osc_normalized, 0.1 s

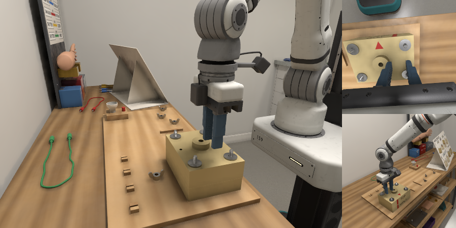R 485 168 126, 0 0 -100, 3 100 0, 29. Camera 692 520 328, -30 -89 -35, -95 32 0

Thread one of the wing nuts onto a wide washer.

[0.119, -0.062, 0.000, 0.002, 0.001, 0.014, 0.48]
